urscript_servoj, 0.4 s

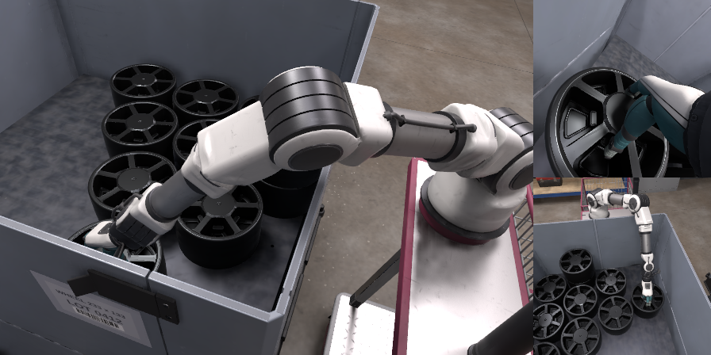R joints -40 67 -22 83 -56 6 99, 956 177 681, 0 0 -100, 99 -14 0, 96, tips 14 -14 123, 24 106 124, 6 107 126, -10 40 63. Camera 546 515 1437, 16 -69 -71, -95 -31 9
servoj([-0.6954, 1.1675, -0.3815, 1.4550, -0.9856, 0.0970, 1.7287])
rq_move(0)
set_thumb([0.014, -0.014, 0.123])
set_index([0.024, 0.106, 0.124])
set_middle([0.006, 0.107, 0.126])
set_ring([-0.010, 0.040, 0.063])

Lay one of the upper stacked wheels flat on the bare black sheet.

servoj([-0.6683, 1.1056, -0.3376, 1.4807, -0.9871, 0.1338, 1.6819])
set_thumb([0.015, -0.013, 0.123])
set_index([0.023, 0.106, 0.124])
set_ring([-0.010, 0.040, 0.066])
